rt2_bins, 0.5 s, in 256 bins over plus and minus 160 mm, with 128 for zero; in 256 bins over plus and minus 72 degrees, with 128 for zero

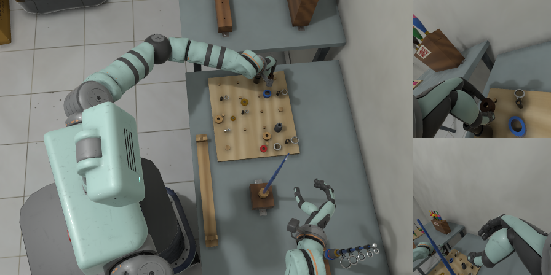R 517 -174 410, 4 87 -50, 100 -5 -1, 38, tips 13 14 104, 18 65 105, 3 65 106. L 683 282 74, 10 -15 -98, -83 -55 0, 14, tips 13 -20 104, 12 -58 105, 5 -36 58. Base. Camera 225 -274 1305, 12 32 -94, 93 -37 0

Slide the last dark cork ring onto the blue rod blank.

0 128 128 128 128 128 128 136 128 128 128 128 128 128 128 128 128 98 74 202 119 126 100 255 128 127 128 128 129 128 128 127 127 128 128 128
